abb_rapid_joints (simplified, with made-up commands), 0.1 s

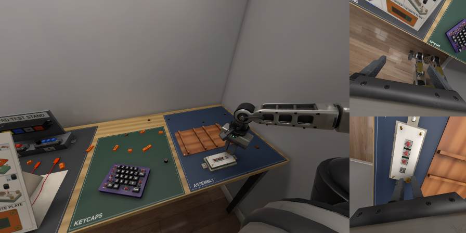R joints 69 95 -90 117 -98 70 -81, 302 -430 859, 0 0 -100, 97 25 0, 19. L joints 1 115 16 129 -60 86 -139, 297 314 1081, 0 0 -100, 0 -100 0, 110. Torso joints 412. Base. Head -29 36. Camera 117 -42 1301, 71 -39 -58, -48 -88 0
T_ROB_R: MoveAbsJ [69.1,94.6,-90.3,116.9,-98.2,70.4,-80.6], v10, fine, tool0;
T_ROB_R: g_MoveTo 18.7;
T_ROB_L: MoveAbsJ [0.8,115.2,15.7,128.5,-60.4,86.4,-139.0], v10, fine, tool0;
T_ROB_L: g_MoveTo 110.0;
Set_torso [412.0];
Set_base [0.0,0.0,0.0];
Set_head [-28.6,35.6];

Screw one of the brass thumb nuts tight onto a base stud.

T_ROB_R: MoveAbsJ [78.1,94.5,-99.2,116.7,-98.8,70.9,-110.1], v400, fine, tool0;
T_ROB_L: MoveAbsJ [0.6,114.9,15.7,128.8,-60.8,86.3,-138.7], v20, fine, tool0;
Set_torso [414.1];
Set_base [-0.1,0.0,0.0];
Set_head [-28.5,35.6];
